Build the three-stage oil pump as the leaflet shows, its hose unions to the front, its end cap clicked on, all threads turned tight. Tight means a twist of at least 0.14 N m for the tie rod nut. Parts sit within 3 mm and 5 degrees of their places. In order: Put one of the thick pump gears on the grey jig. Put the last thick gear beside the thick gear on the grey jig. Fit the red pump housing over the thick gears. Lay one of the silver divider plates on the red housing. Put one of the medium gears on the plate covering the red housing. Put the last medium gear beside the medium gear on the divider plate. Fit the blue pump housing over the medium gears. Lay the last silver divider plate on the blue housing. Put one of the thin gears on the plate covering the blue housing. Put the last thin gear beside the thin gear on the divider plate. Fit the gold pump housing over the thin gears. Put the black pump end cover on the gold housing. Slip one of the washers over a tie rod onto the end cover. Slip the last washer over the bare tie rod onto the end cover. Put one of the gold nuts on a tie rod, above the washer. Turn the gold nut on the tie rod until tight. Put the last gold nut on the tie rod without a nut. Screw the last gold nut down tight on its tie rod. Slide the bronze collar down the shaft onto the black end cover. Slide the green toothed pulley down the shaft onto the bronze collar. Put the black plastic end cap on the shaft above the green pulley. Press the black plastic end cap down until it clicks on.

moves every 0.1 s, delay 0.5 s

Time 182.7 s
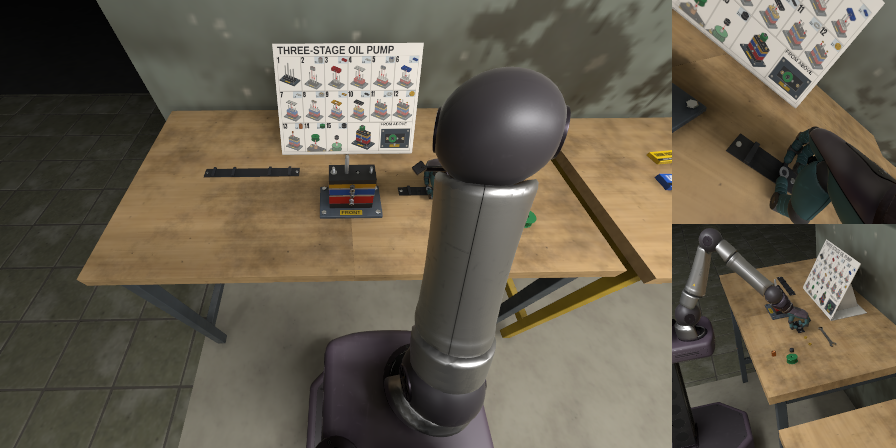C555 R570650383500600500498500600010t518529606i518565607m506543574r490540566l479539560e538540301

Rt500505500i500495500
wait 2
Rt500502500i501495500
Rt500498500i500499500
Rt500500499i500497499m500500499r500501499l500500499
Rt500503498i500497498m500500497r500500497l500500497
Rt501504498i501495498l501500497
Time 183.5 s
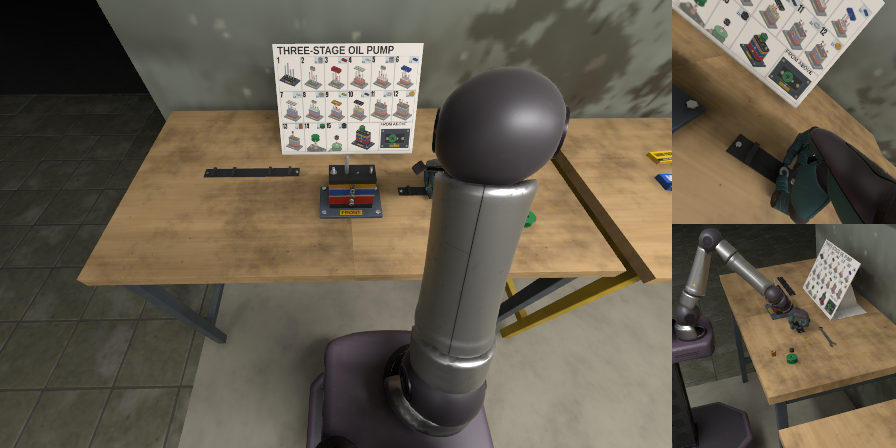C555 R570650384500600500498500600004t517533606i518560607m506543574r490540566l479539560e538540301

Rm500500497r500500497
Rm500500497r500500497l501501497
Rt500504498m500500497
Rm500500497r500500497l500500498
Rm500500497r500500497l500500498
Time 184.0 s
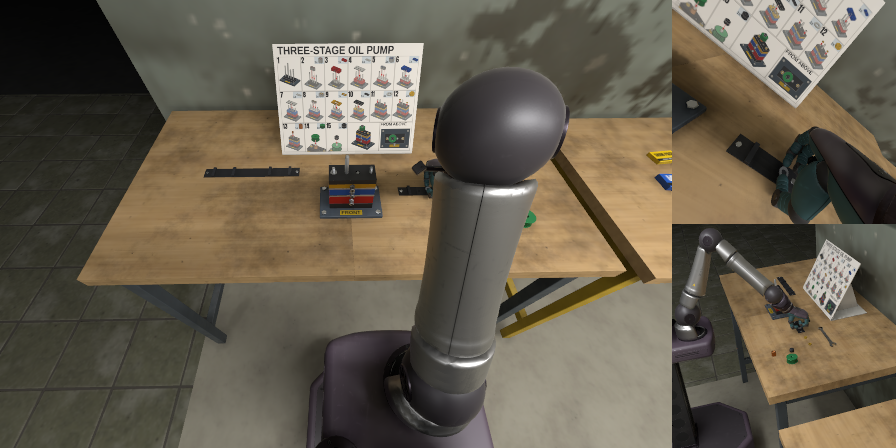C555 R570650384500600500498500600003t517533606i518559607m506543572r490540564l479539558e538540301

hold
R501499499m500500497r500501498l500501498
R501495499
R501491499
R500488499m500501498r500501499l500501499
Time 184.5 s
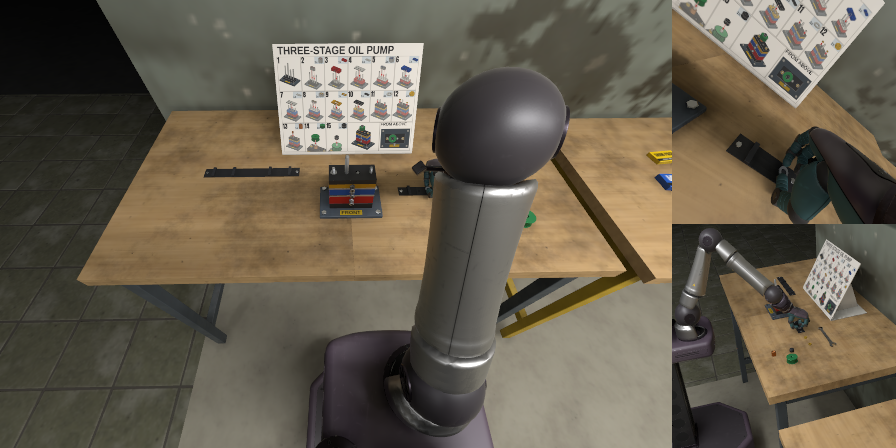C555 R570650384500600500498500600003t518533606i518559608m506543568r490540560l479540554e538540301

R500482499t499503498i501496498
R499475499t499501499i500497499m500501500r499502500l500501500
R492466497m500500503r499501501l500500502
R481460495m500500504r500500502
R468458491l501499502
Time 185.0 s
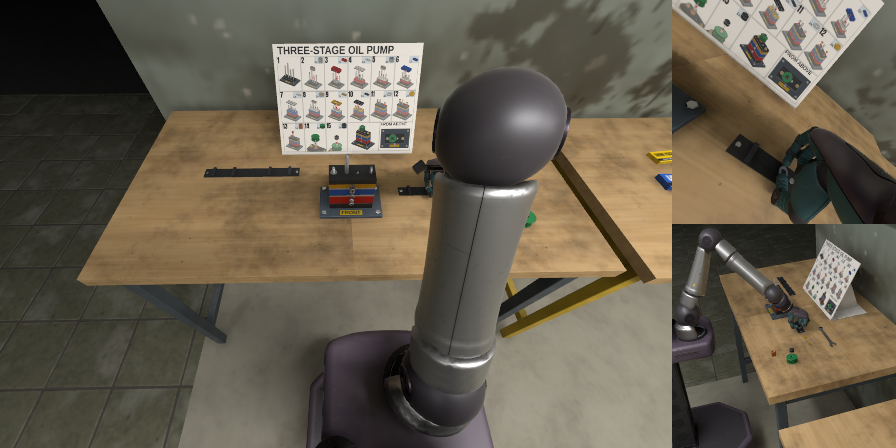C555 R570649383500600500498500600003t518533606i518559608m506543564r490540558l479541552e537539300

R459461489
R453465487
R451468487
R450469488t500502499i501496498r500500501
R450471487r499500500
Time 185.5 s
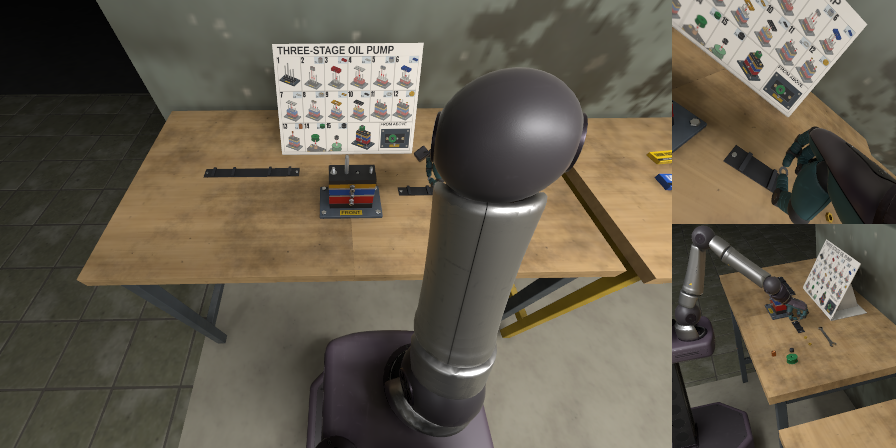C555 R566636383500600500498500600004t518533606i518559608m506544566r490542559l478541553e534535289

R448477486i501495497m500500499r499501499l500500499
R445486486t500503498m500500498r500501498
R452493487m500500497r500501498l500501498
R466498491r500501498
R482500495m500501498r500501498
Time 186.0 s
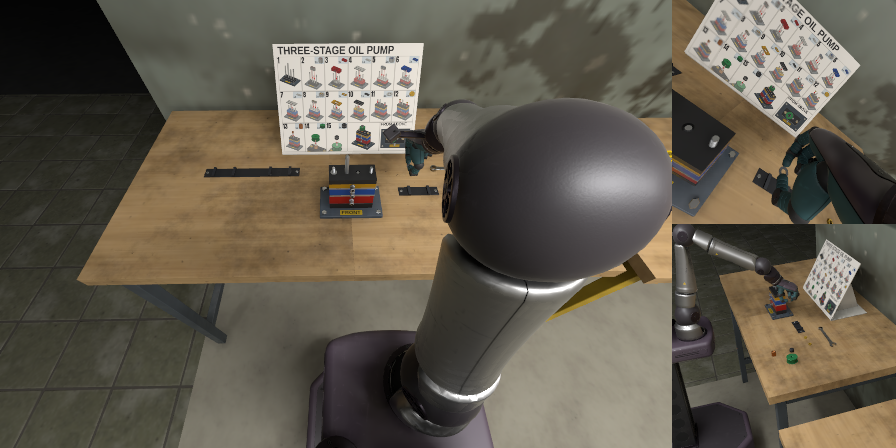C555 R544620377500600500498500600004t518533606i518559608m506544567r490541560l479541554e533531271

Rl500500499
R498500499t499501499i500497498m500500501r499500500l501500500
Rm500499503r500499502l501499501
Rr500499503l501499502
Rm500499503l500499502
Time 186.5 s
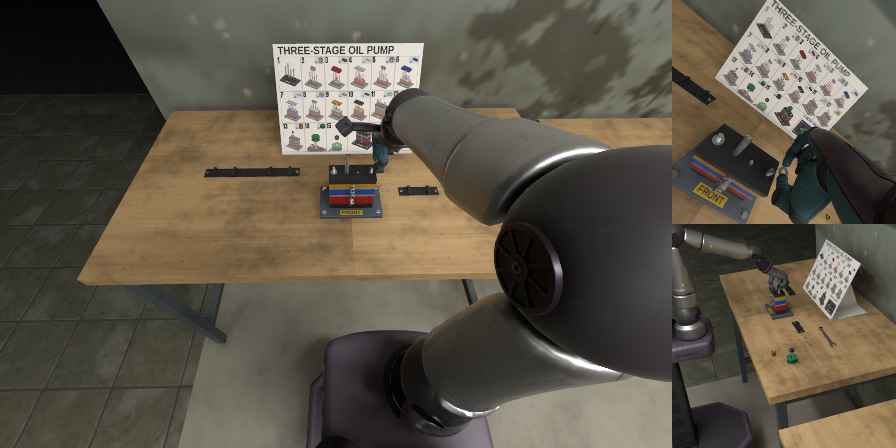C555 R526616373500600500498500600004t518533607i518559608m506544564r490543557l478541552e537530264

hold
hold
R501500499
R502501499
R502503499
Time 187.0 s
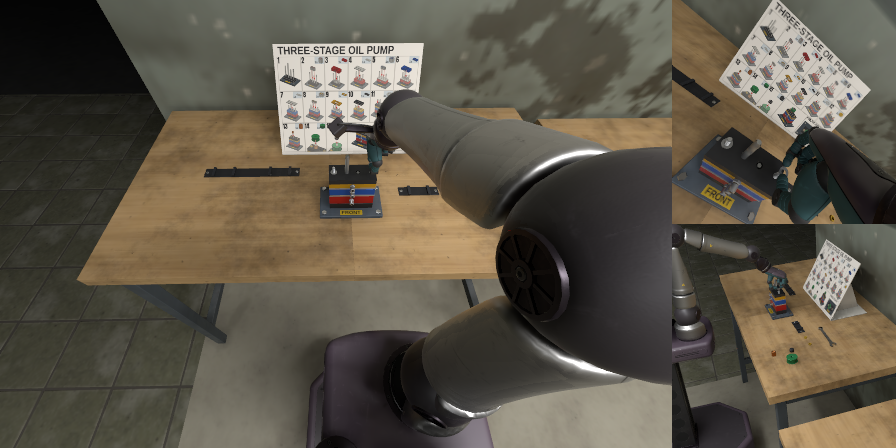C555 R525617373500600500498500600004t517533607i518559608m506544566r490542559l479541553e536530264

R502504499e494501501
R501505499
R500506499
R501506499
R501506499
R501506499
R501506499
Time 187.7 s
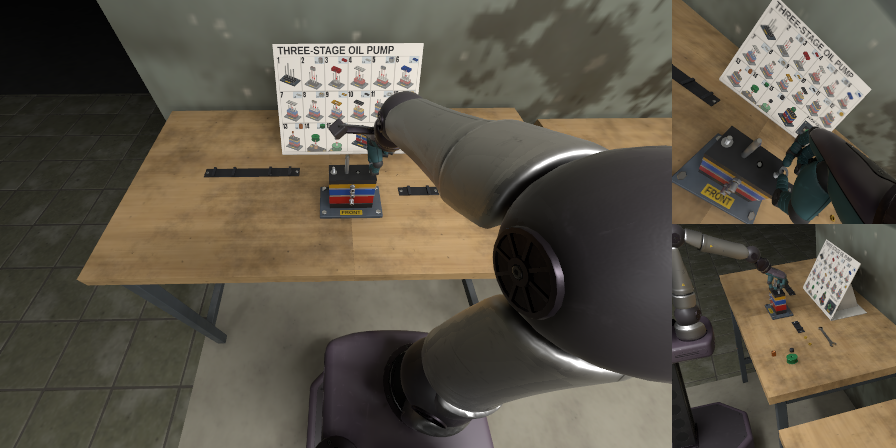C555 R525618373500600500498500600003t517533607i518559607m506543567r490542559l478540554e535531265

R501506499
R501506499
R501505499
hold
hold
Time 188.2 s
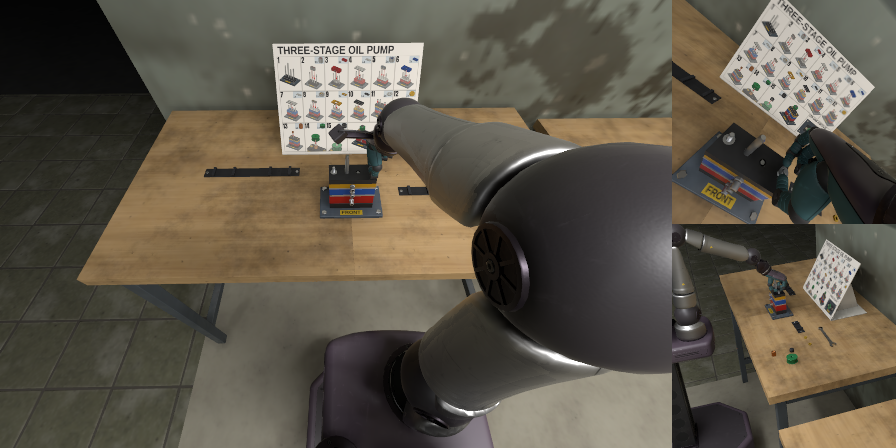C555 R525621373500600500498500600003t517533607i518559608m506543567r490542559l478540554e533531266

hold
Ri500498500
Rt500500501i500499500
Rt500498500i500502500
Rt500495500i500505500
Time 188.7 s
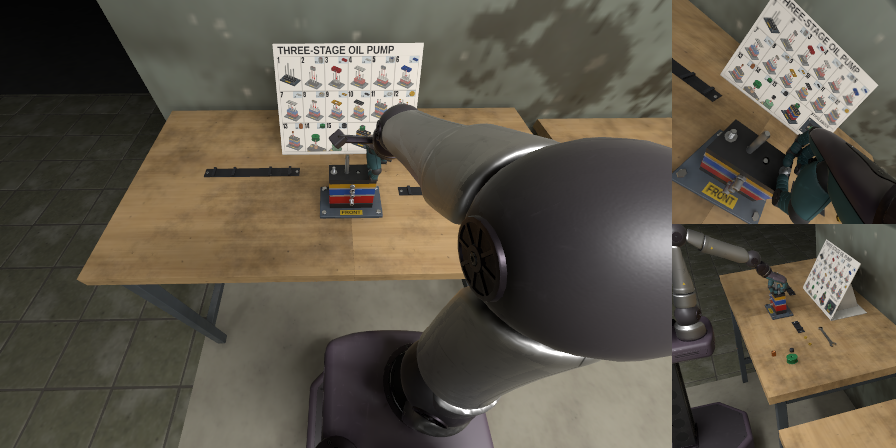C555 R525623373500600500498500600003t517533606i518559607m506543567r490542559l478540554e532531266

hold
Ri499503500
Ri499502500
hold
hold
Rt500499501
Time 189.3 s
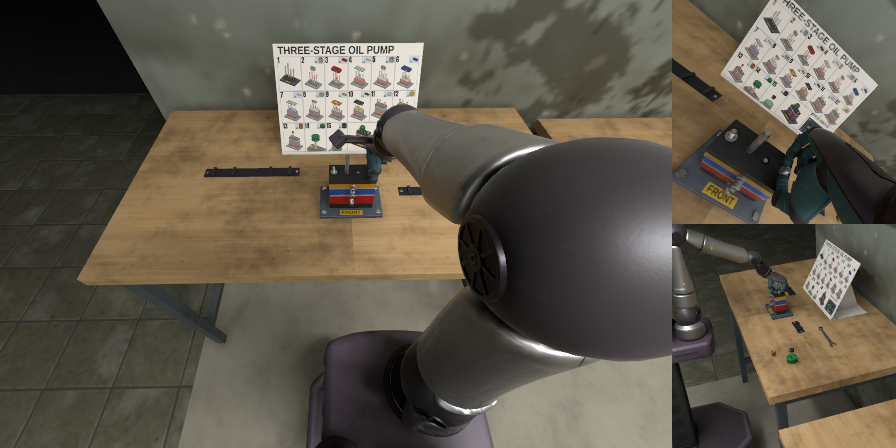C555 R525623373500600500498500600007t517530606i518562607m506544567r490542559l478540554e532531267

R502492499i500501501
R503479500
R516474502m500500501r500500501l500500501
R536483505t500501500m500500504r500499503l500499502
R556499508m500500505r500498503l500499504
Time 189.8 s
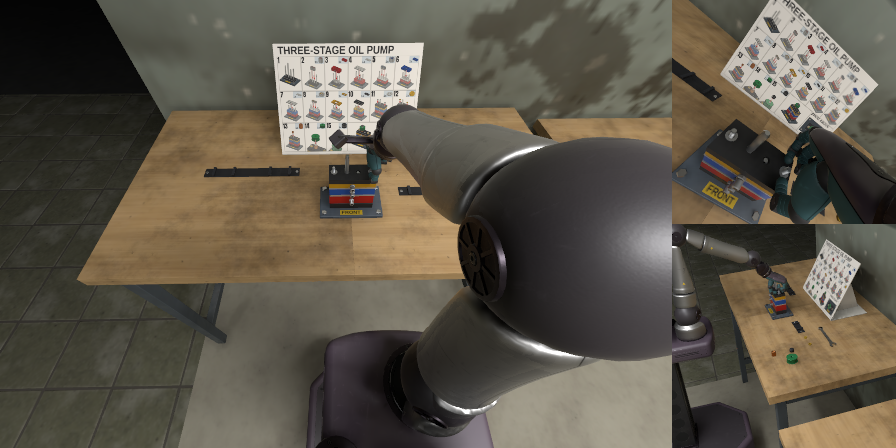C555 R525623373500600500498500600010t517528606i518564607m506544567r490542559l478540554e532531267

R565512510m500500505r500498503l501499504
R567520511r500499503
R567523511
R567524510m500500501r500500502l500500501
R566523510
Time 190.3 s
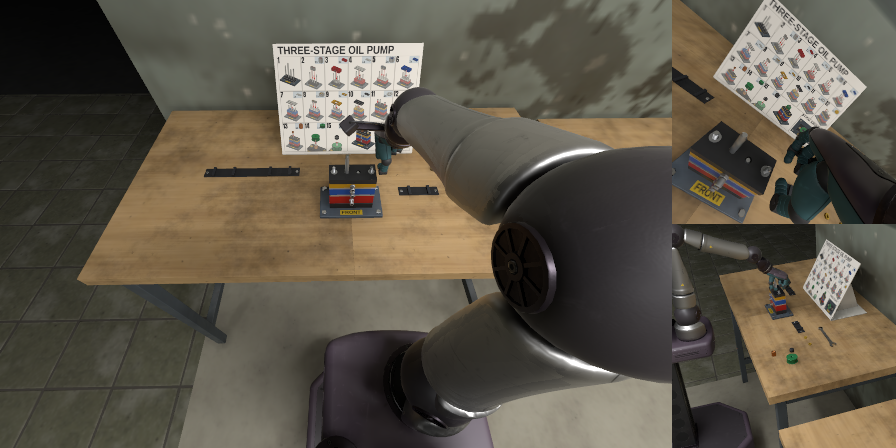C555 R538617375500600500498500600011t517528607i518565608m506543572r490540562l478539557e536531266

R567523510e508512549
R567523510r500501501
R564527510
R558533509
R545534506
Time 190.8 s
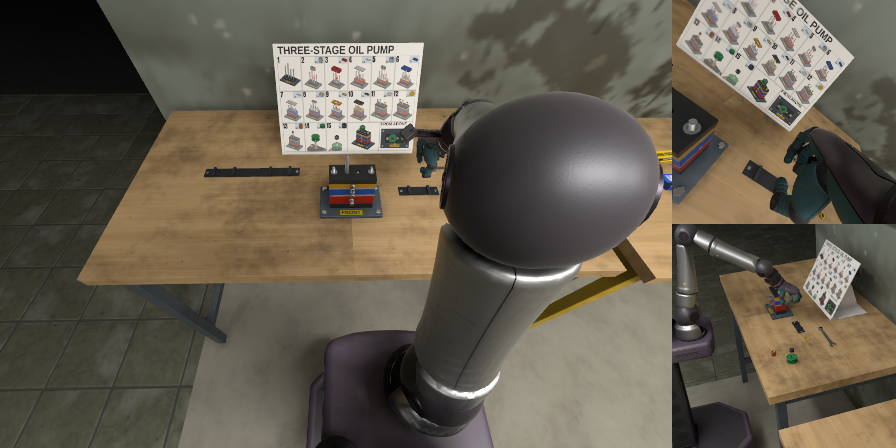C555 R563626379500600500498500600010t517529607i518565608m506543574r490540565l479539559e533533282

R527529503
R511520500
hold
hold
hold
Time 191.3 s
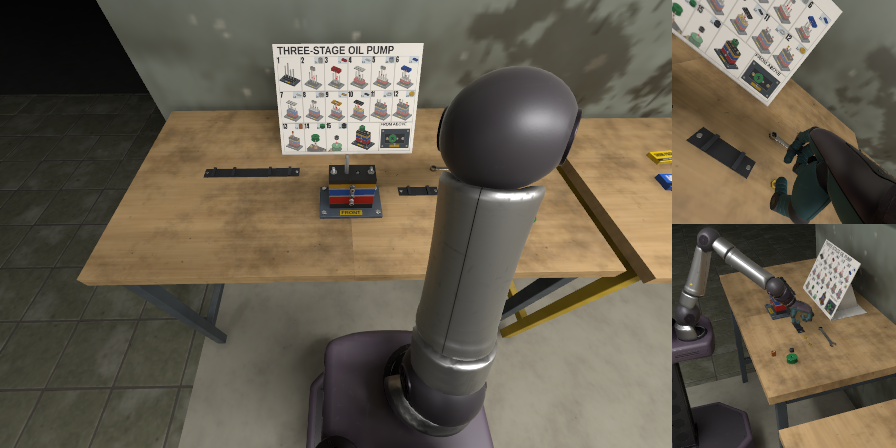C555 R589639384500600500498500600010t517529607i518565608m506543574r490540566l479539559e541541303

hold
hold
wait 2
R498505499500501500500
R496511499
R496519499
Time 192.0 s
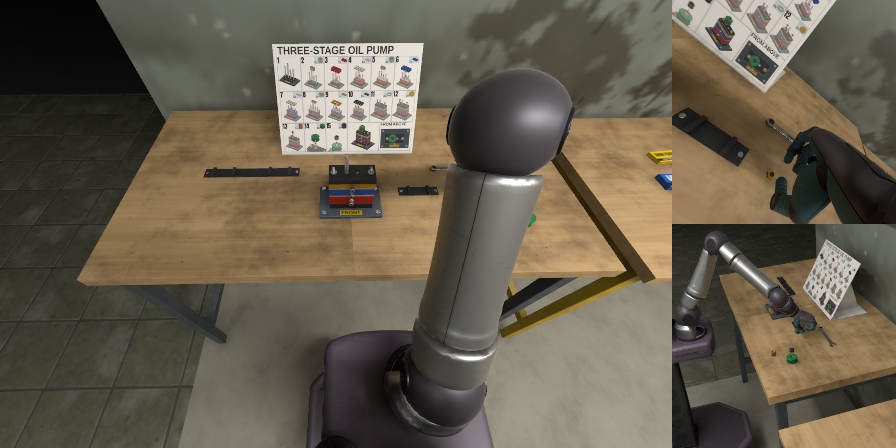C555 R592644384500600500498500600010t517529607i518565608m506543574r490540566l479539559e544543306

R498522499e502508512
R500519499e502508511
R500512500e501506508
R500506500
hold
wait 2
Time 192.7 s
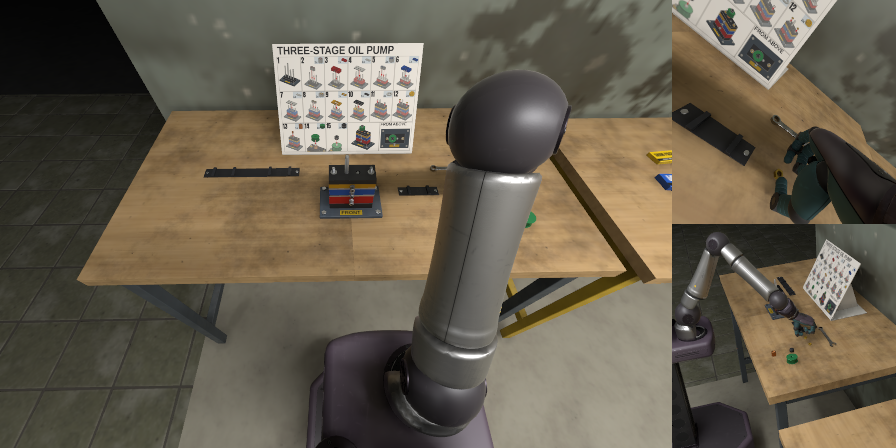C555 R591650384500600500499500600010t517529607i518565608m506543574r490540566l479539559e544545309

Rt500500499
hold
R500500499
Ri499501501
Rt500500501
Rt500504501i500496501
hold
Rt500505500i500495500
Ri500495500
Ri500495500
Rt500499500i500499500
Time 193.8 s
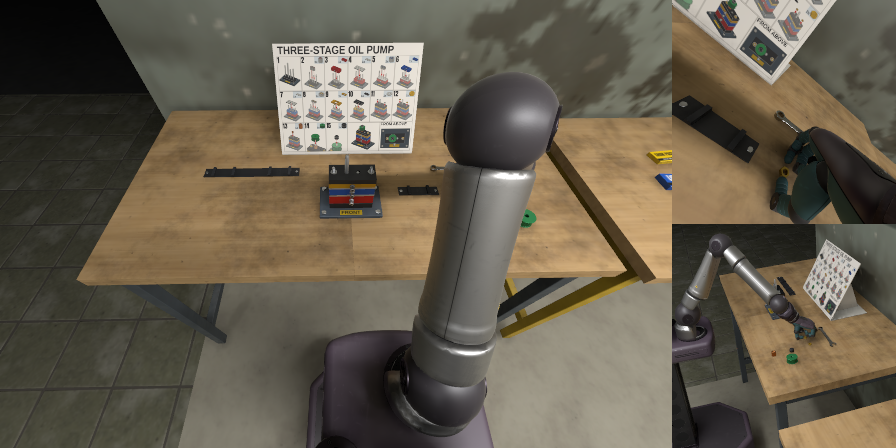C555 R591652384500600500499500600010t517529606i518565607m506543574r490540566l479539559e545545310

Rt500499499i500499499r500500499
Rt501503498i501497498m500500497r500500497l500501498
Rt501505497i501495498l501500497
Ri501496498m500500497r500500497l501501497
Rt501505498i501494498m500500497r500500497l501501498
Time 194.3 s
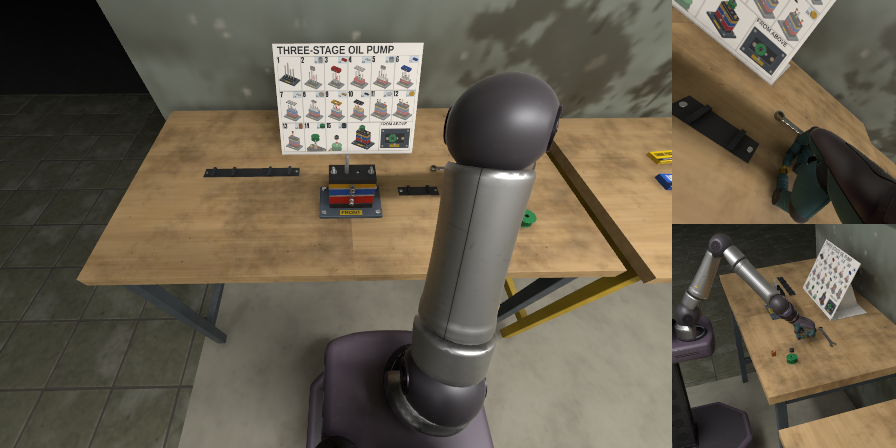C555 R591652384500600500499500600002t517533607i518558608m507543574r490540566l479539559e545545310

Rm500500497r500500497l501500498
Rm500500497r500500497l500500498
Rt500506498m500500497r500500497l500500498
hold
R500497499t500506497m500500497r500501497l500501498
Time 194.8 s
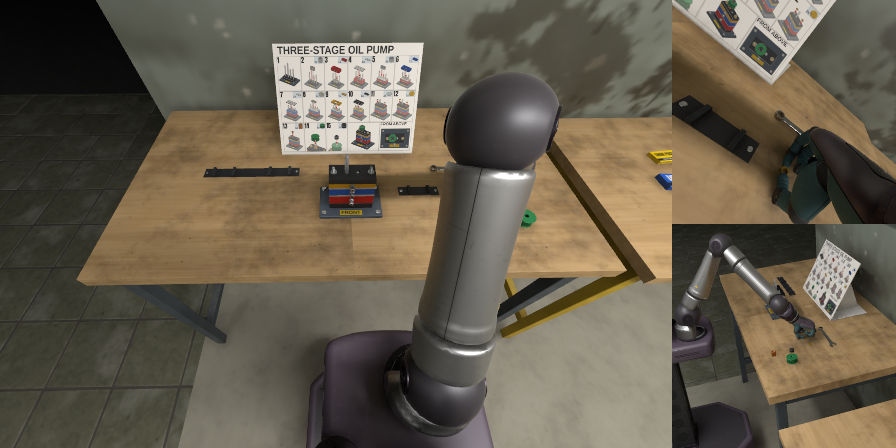C555 R591652384500600500499500600002t518534606i519558607m507543571r490540563l479540556e545545310

R500493499
R500489499
R500485499m500501498r499501499l500501499
R499478499
R495469498
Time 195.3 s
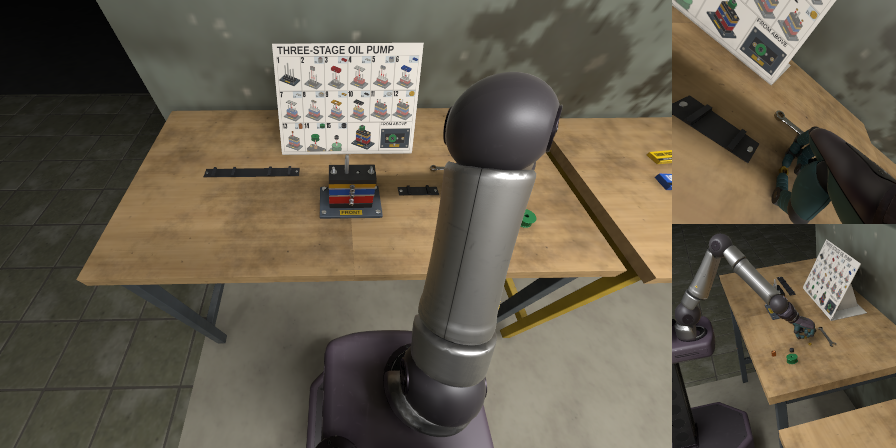C555 R591652384500600500499500600002t518534606i519558608m507543566r490540559l479540553e545545310

R480462496m500501499r500501499l500500499
R464460493
R449464491
R443468489
R441472489e480485455
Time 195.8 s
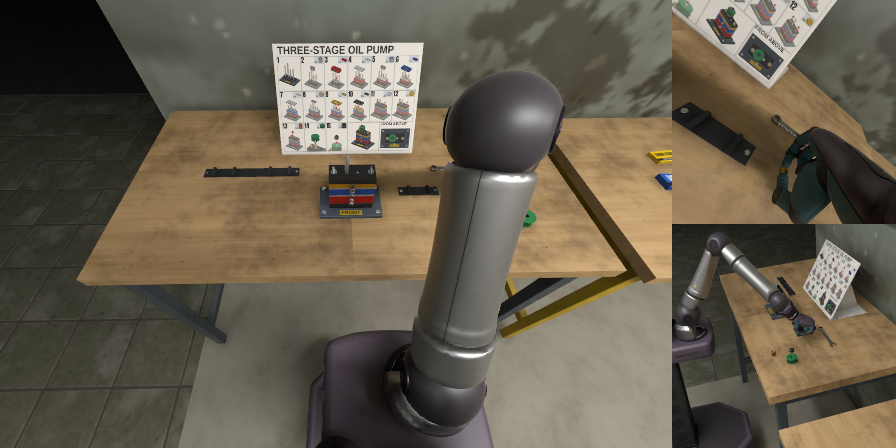C555 R591646384500600500499500600002t518534606i519558608m507544563r490542557l478542552e543543306

R440473488e484487455
R439473489
R439473489
R439474489
R439477488
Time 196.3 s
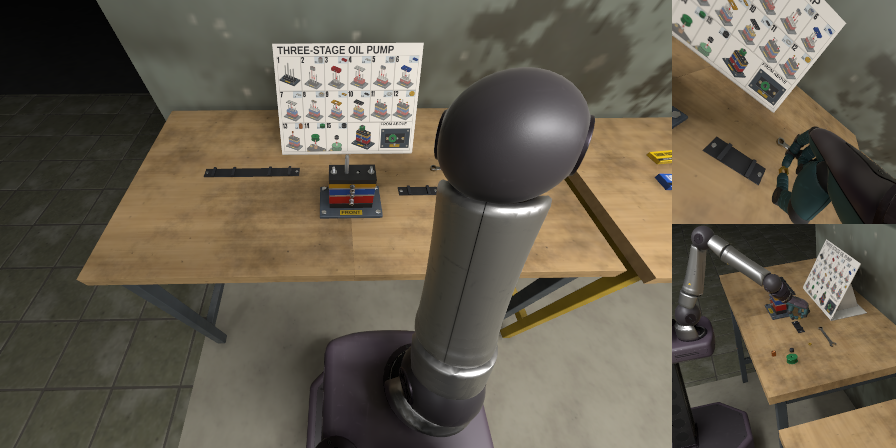C555 R573631381500600500499500600002t518534606i519558608m507545562r490543556l478542551e534535288

R437483488
R438491488
R452496491
R470500494
R487500497
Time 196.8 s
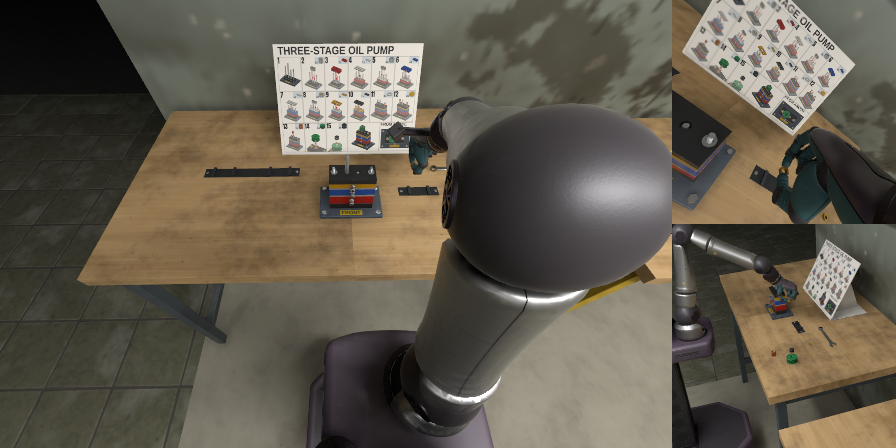C555 R547620377500600500499500600002t518534606i519558608m507545562r490543556l478542551e533531269

hold
hold
hold
hold
hold
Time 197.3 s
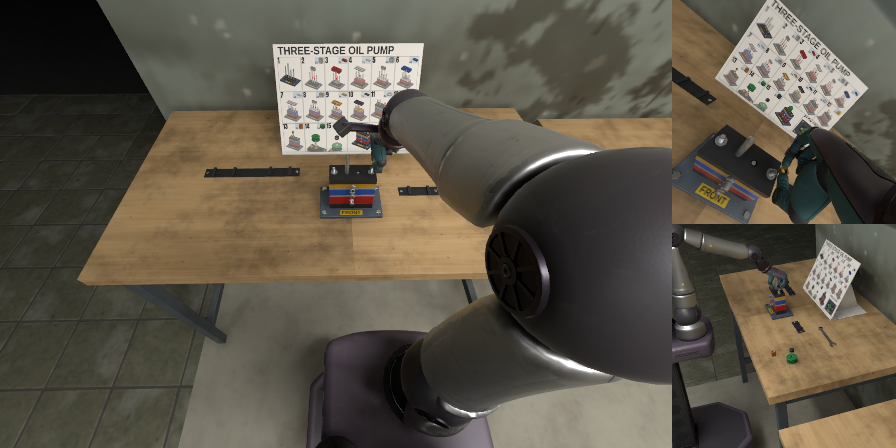C555 R526617373500600500499500600002t518534606i519558608m507545562r490543556l478542551e535530264

hold
R501500499
R502501499500499500500
R502502499t501505498i501494496
R502504499
R501505499
R501505499
R501505499
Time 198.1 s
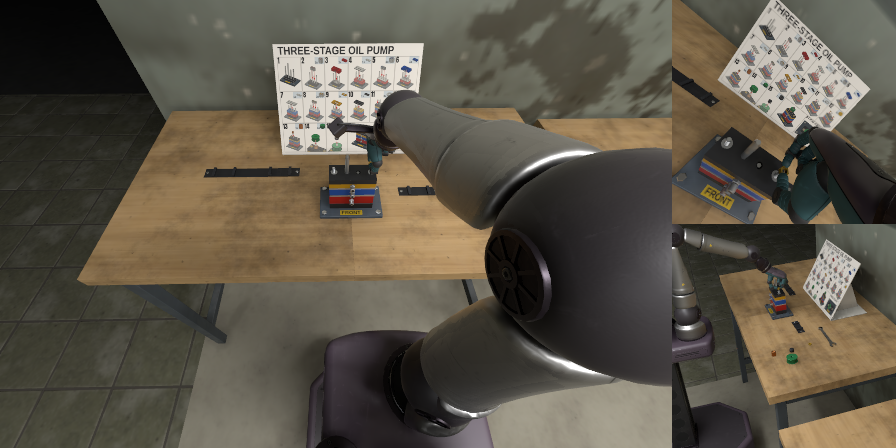C555 R525617373500600500499500600002t518534606i519558608m507545562r490543556l478542551e535531264

R501505499
R501505499
R501505499
R501504499
hold
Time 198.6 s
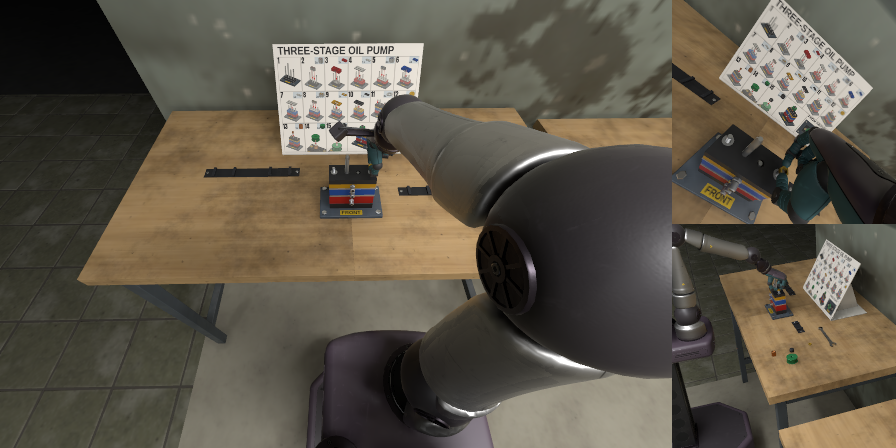C555 R525619373500600500498500600003t518534606i519558607m507545562r490543556l478542551e534531265

hold
hold
Rt501504498i501498498m500500501r500500501l500500501
Rt500498500i500504500m500500502r500499502
Ri501505500m500500503r500499503l500499502
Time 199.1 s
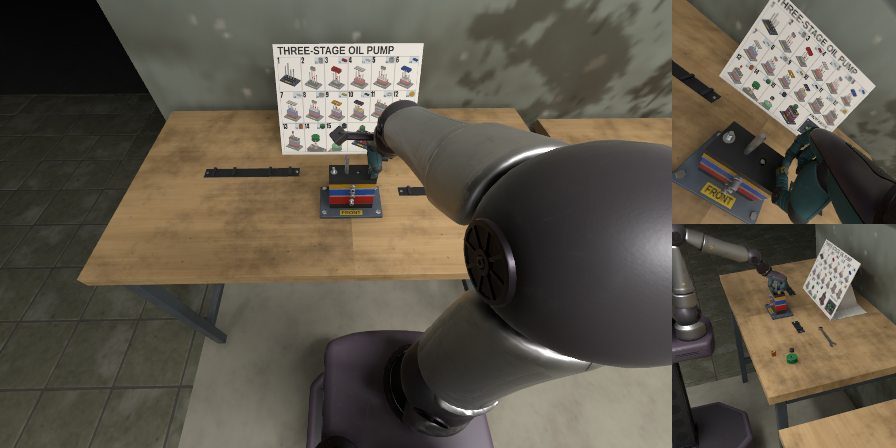C555 R526621373500600500498500600002t518534606i519558607m507545562r490543556l478542551e533531266

Rt496498500i504503500l501499502
Rt492500500i507500500m500500502r500500502l501499502
Rt490501500i509497500m500499502
Rt493502500i506496500r500500502l500500501
Rt498504499i501494499m500500502l500500501
Rt504508499i496492498
Rt506509498i494491497
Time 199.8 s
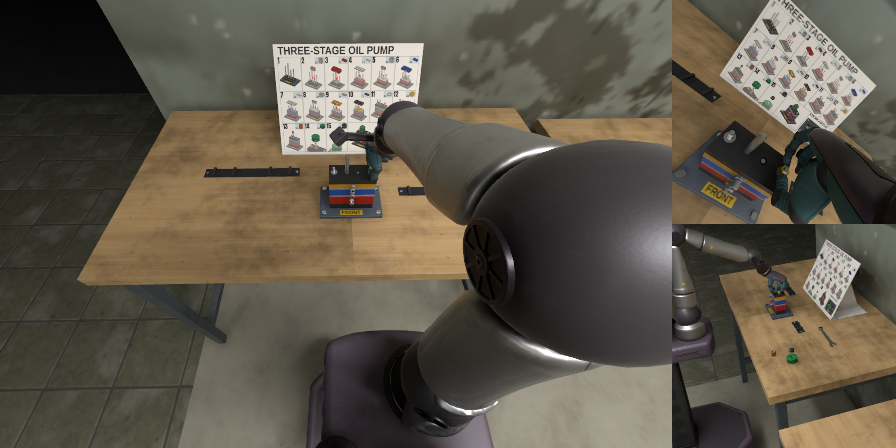C555 R526621373500600500498500600006t515532606i523562607m507545566r490542559l478541553e533531266

Rt507507499l500500501
Rt506506497r500500501
Rt506506496m500500501
Rt506507496i496494496
Rt506507496
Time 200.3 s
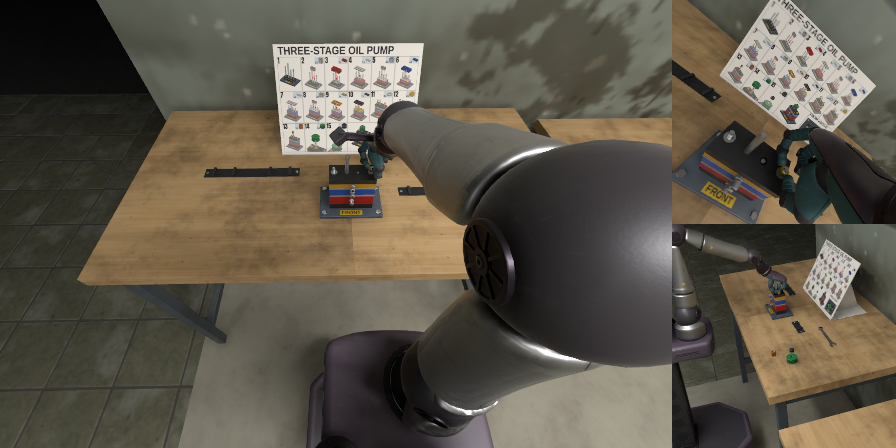C555 R526621373500600500498500600000t510536607i526555607m507545568r490542561l478540555e533531266

Rt506507496i496494496
Rt506508496
Rt505508496i498493496
Rt504508496
Rt501499499i498501499
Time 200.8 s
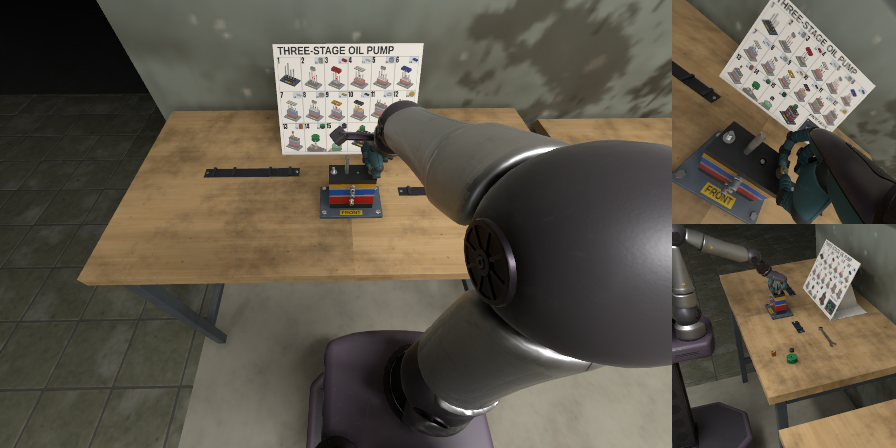C555 R526621373500600500498500600001t515534607i522557608m507545569r490542562l478540556e533531266

Rt501498499i499504499
Rt501497499
Rt498498500i502503500
Rt493500500i506501500
Rt490501501i510498500
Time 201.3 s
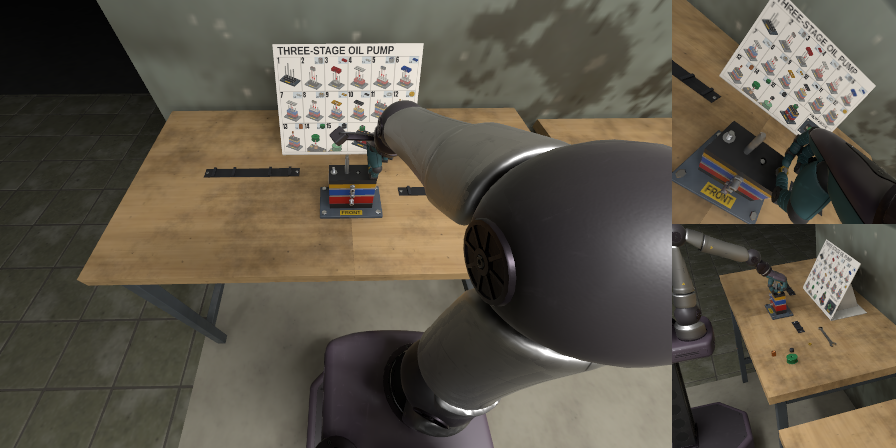C555 R526621373500600500498500600002t519534606i518558608m507545569r490542562l478540556e533531266

Rt490502500i508497500
Rt496503500i504495500
Rt501507499i498493498
Rt506509498i495491497
Rt507507498i495492497
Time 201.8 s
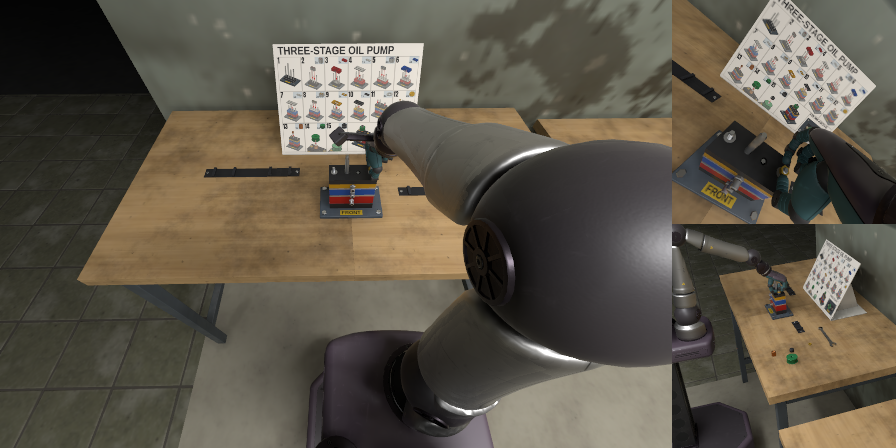C555 R526621373500600500498500600006t513532606i524562607m507545569r490542562l478540556e533531266

hold
Rt506506497i496494497
Rt506507496
Rt506507496i496494496
Rt506507496i496494496
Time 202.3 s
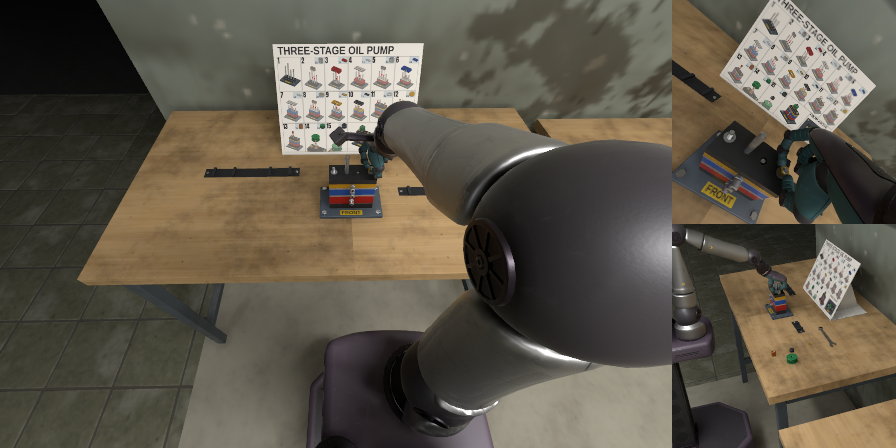C555 R526621373500600500498500600000t510536607i526555607m507545569r490542562l478540556e533531266

Rt506508495
Rt505508496
Rt504508496i499493496
Rt502499499i498500499
Ri499503499
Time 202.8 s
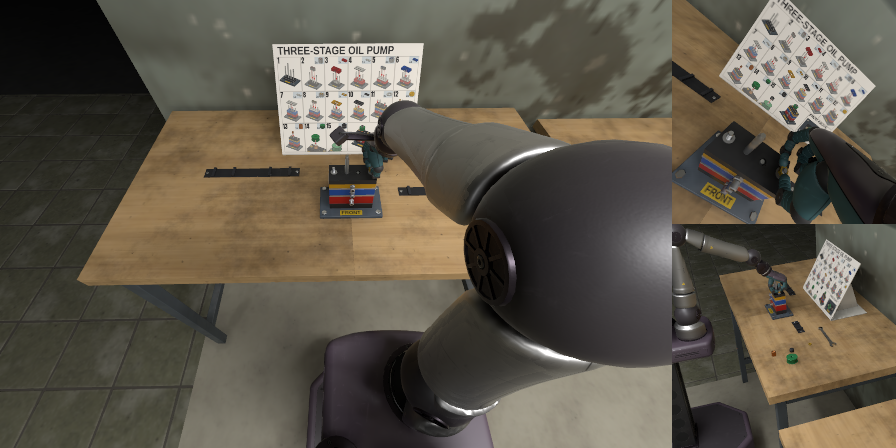C555 R526621373500600500498500600001t515534607i522557608m507545569r490542562l478540556e533531266

Rt501497499i499505499
Rt500498500i501504500
R501500500t495499500i504501500
Rt491501500i509498500
Rt489502500i509496500
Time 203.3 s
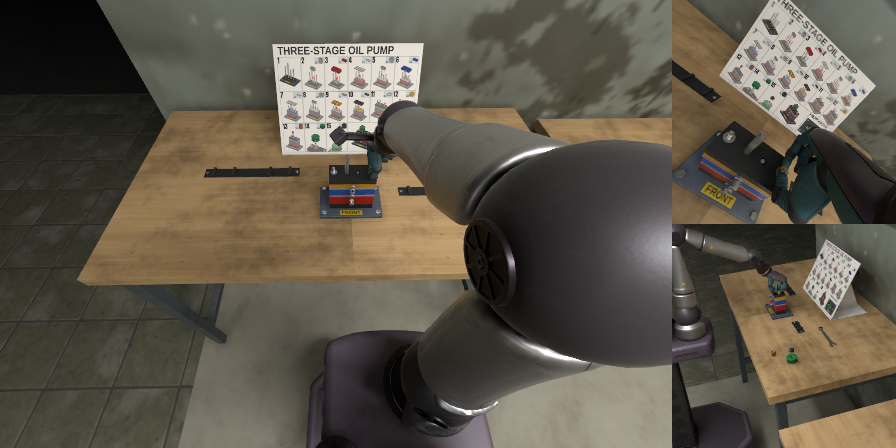C555 R526621373500600500498500600003t519533606i518559607m507545569r490542562l478540556e533531266

Rt493503500i506496500
Rt499505500i500494499
Rt505508498i496492497
Rt506509498i494491497
Rt506506498i496494498
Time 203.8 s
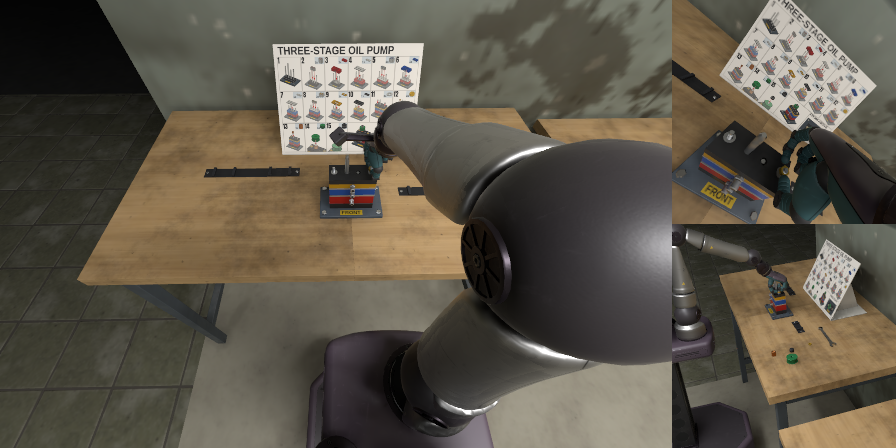C555 R526621373500600500498500600005t511533606i526561607m507545569r490542562l478540556e533531266

Rt506506498
Rt507506497
Ri496494496
Rt507507496
Rt507507496i496494496
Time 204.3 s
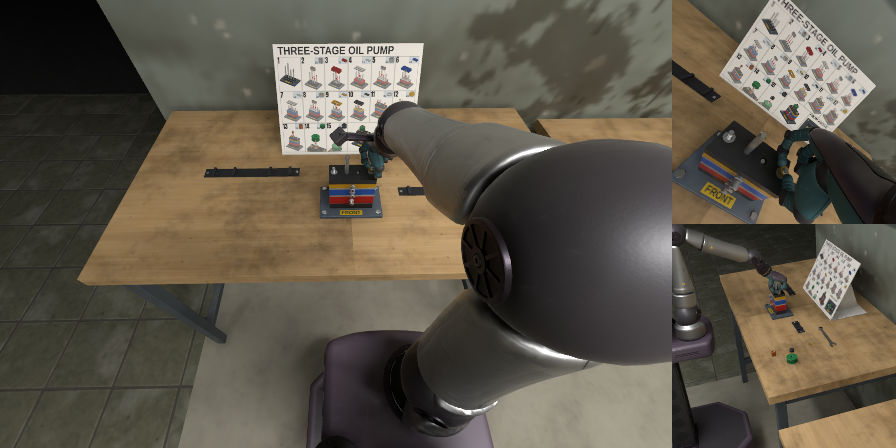C555 R526621373500600500498500600000t510536607i525555608m507545569r490542562l478540556e533531266

Ri497494496
Rt505508496
R500500499
Rt501499499i499502499
Rt501498499i499505499
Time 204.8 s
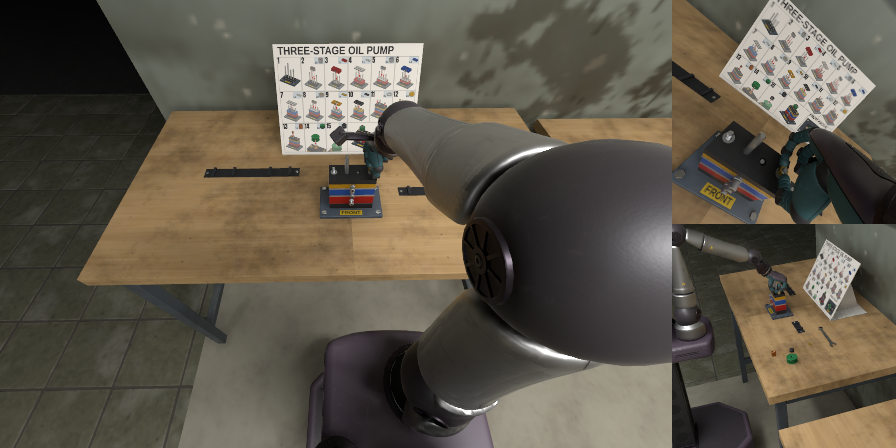C555 R526621373500600500498500600001t516534607i522557608m507545569r490542562l478540556e533531266

Rt501497499
Rt497499500i503503500
Rt492500500i507500500
Rt489502500i510497500
Rt491502500i507496500
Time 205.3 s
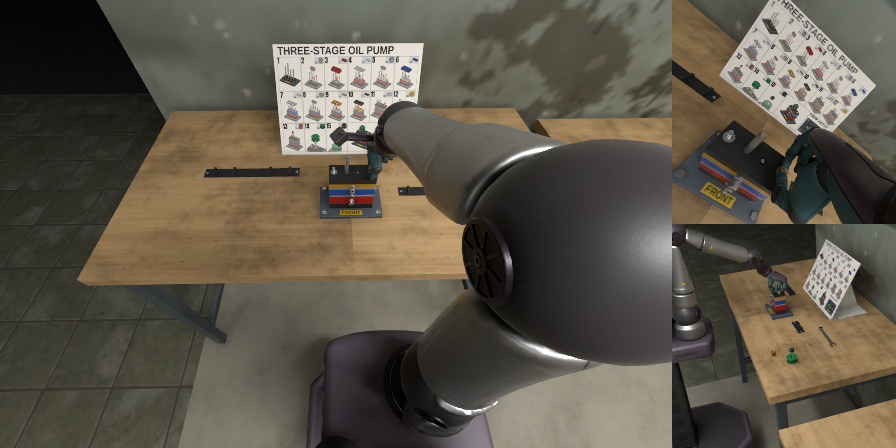C555 R526621373500600500498500600004t519533606i518560607m507545569r490542562l478540556e533531266

Rt497504500i503494500
Rt503507499i497492498
Rt506509498i495491497
Rt507507498
hold
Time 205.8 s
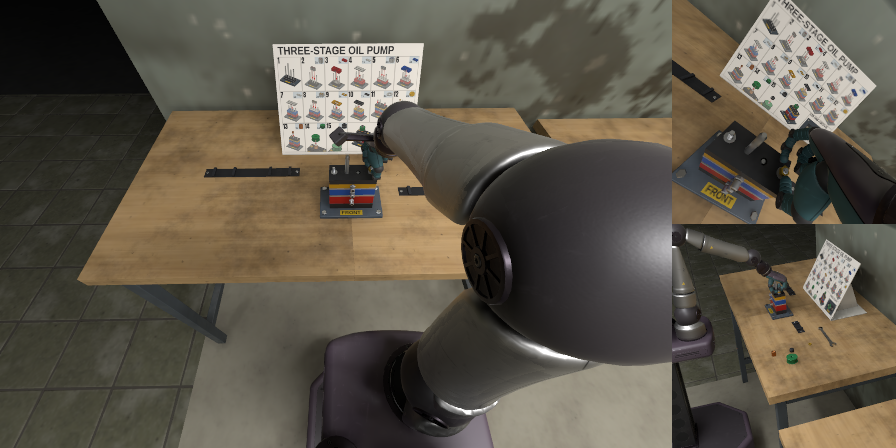C555 R526621373500600500498500600004t509533606i528560607m507545569r490542562l478540556e533531266

Rt506506497i496495497
Rt506506496
Rt506506496i495495496
Rt507507496
Ri497494496
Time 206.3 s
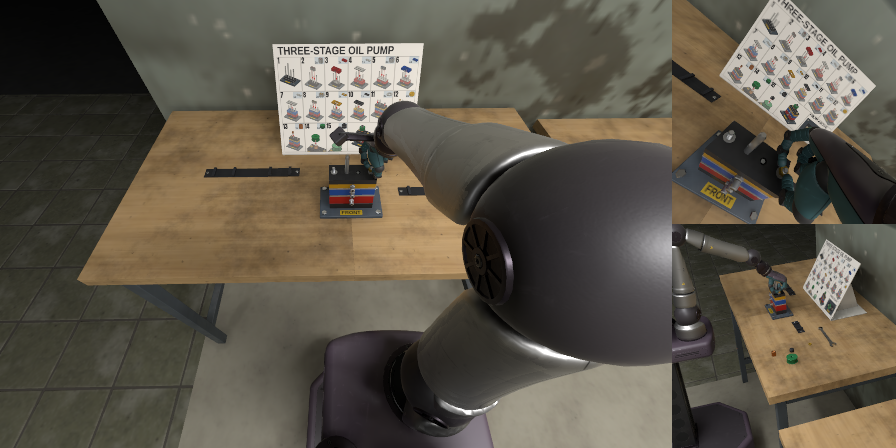C555 R526621373500600500498500600000t511536607i526555607m507545569r490542562l478540556e533531266

Rt505508496i498493496
Rt504508496
Rt502499499i498500499
Rt502499499i499503499
Rt502498499i500505499
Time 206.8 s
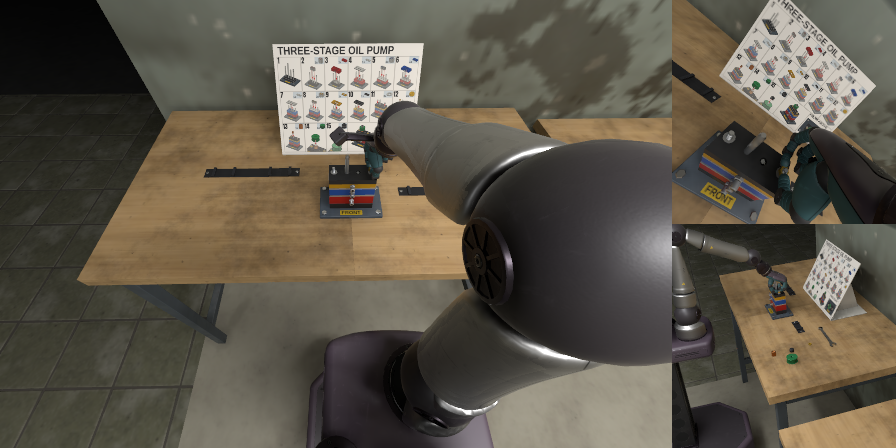C555 R526621373500600500498500600002t517534607i521558608m507545569r490542562l478540556e533531266

Rt499498500i502504500
Rt494499500i506501500
Rt490501500i509498500
Rt489502500i508496500
Rt494503500i504496500
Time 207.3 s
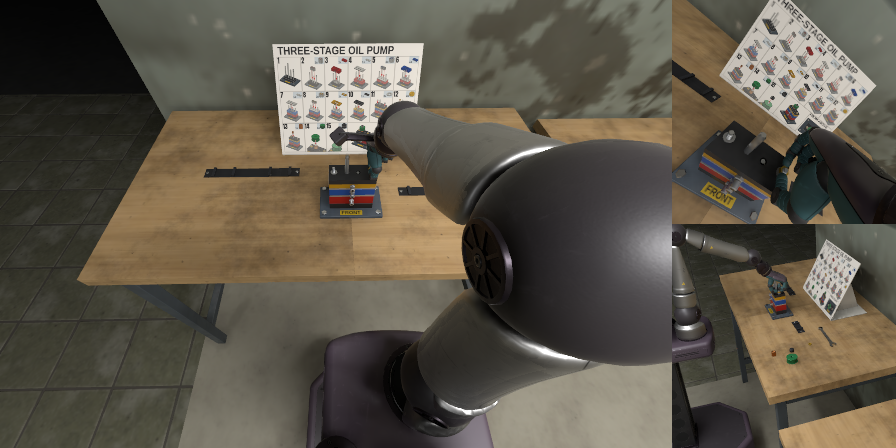C555 R525621373500600500498500600005t520533606i518560607m507545569r490542562l478540556e533531266

Rt500506500i499494499
Rt505509498i495491497
Rt506509498i495491497
Rt507506498i496494498
Rt507506497i496494497
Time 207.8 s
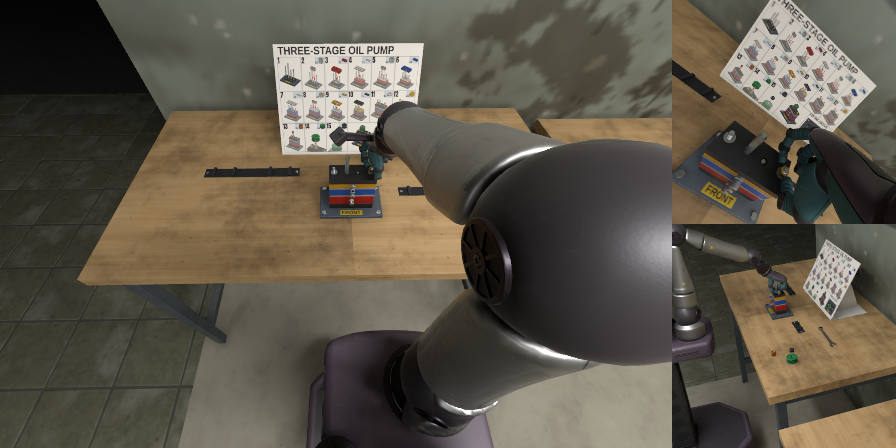C555 R526621373500600500498500600003t508533606i528559607m507545569r490542562l478540556e533531266

Rt507506496
R500501499t507507496i496494496
Rt507507496
Ri497494496
Rt506508496i498494496
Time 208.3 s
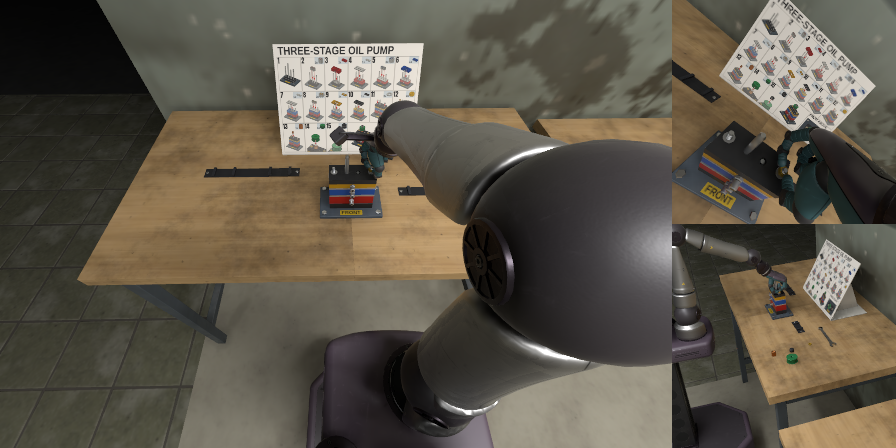C555 R526621373500600500498500600000t512535607i525556608m507545569r490542562l478540556e533531266

Rt505508496
Ri499493496
Rt502499499i498502499
Rt502498499i499505499
Rt500497499
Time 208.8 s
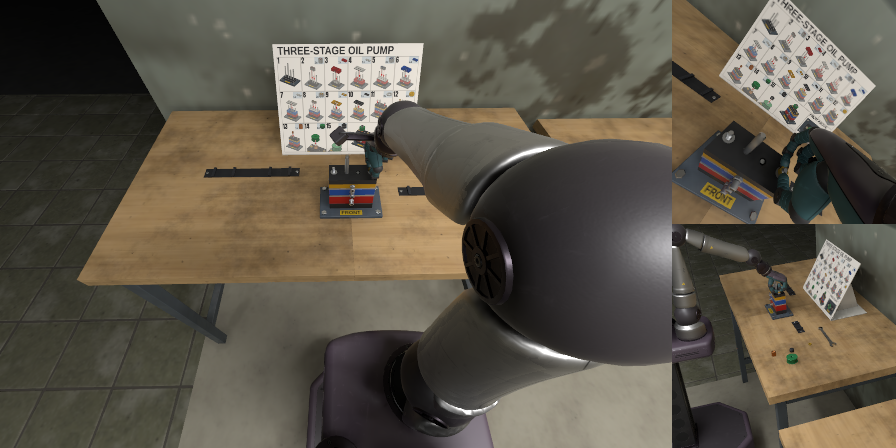C555 R526621373500600500498500600002t517534607i520557608m507545569r490542562l478540556e533531266

Rt496498500i504503500
Rt491500500i508499500
Rt489502501i509497500
Rt492503500i506496500
Rt498505500i501494499
